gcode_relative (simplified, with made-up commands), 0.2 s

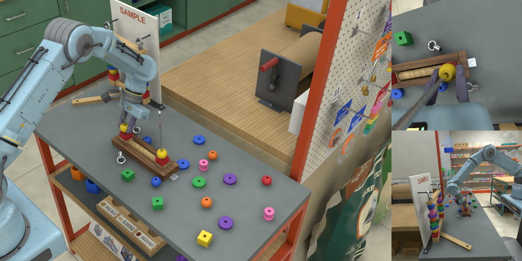R 561 122 79, -50 0 -87, 0 100 0, 30. Camera -66 -765 963, 57 51 -65, 68 -73 2

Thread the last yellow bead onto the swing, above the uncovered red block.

G91 G1 X-0.3 Y-0.1 Z-3.5 A0.3 B-0.3 C0.0 S44.0
